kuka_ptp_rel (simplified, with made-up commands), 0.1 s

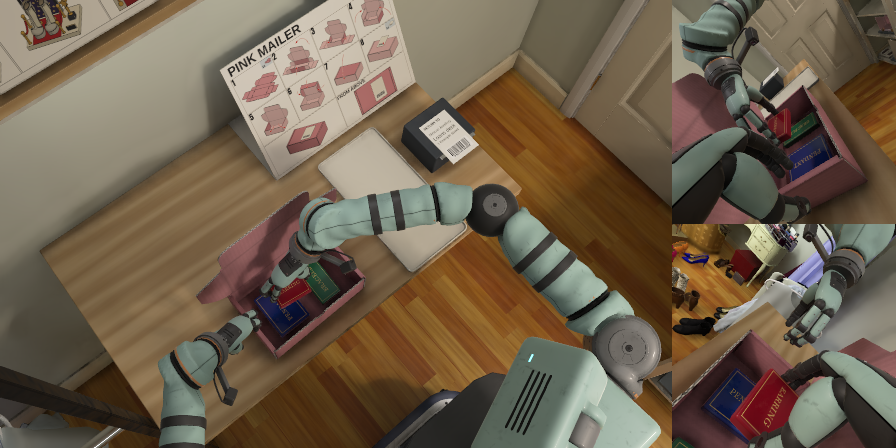R joints 103 26 -85 64 135 -59 -17, 556 97 971, 0 -1 -100, 12 99 -1, 65, tips 13 3 105, 17 81 107, 3 80 105. L joints 83 78 -74 96 -68 59 114, 528 222 976, 3 -10 -99, -29 95 -10, 32, tips 13 -17 105, 18 -61 106, 4 -61 105. Torso joints 218. Base. Camera 217 257 2222, 28 -23 -93, -64 -77 0

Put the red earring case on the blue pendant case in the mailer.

R: PTP_REL {A1 -1.53, A2 -2.81, A3 0.76, A4 -3.43, A5 -0.08, A6 -0.62, A7 -2.67}
R: GRIP(50.4)
R: SET_thumb({thumb_x -0.9, thumb_y 0.8, thumb_z 0.3})
L: PTP_REL {A1 0.04, A2 -0.02, A3 -0.01, A4 0.02, A5 -0.04, A6 -0.01, A7 0.07}
L: GRIP(32.1)
